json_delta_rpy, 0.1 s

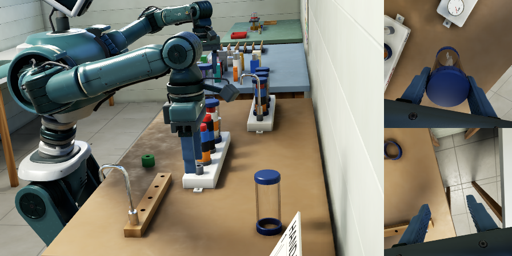R 503 -538 237, 2 0 -100, 1 -100 0, 58. L 385 322 232, -1 0 -100, -95 -30 1, 56. Base. Camera 694 -1429 588, -20 93 -30, 98 18 -8

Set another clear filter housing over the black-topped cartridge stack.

{"left": {"position": {"x": 3.0, "y": -10.5, "z": 19.9}, "rotation": {"roll": 0.0, "pitch": 0.0, "yaw": 0.9}, "grip": 0.43}}
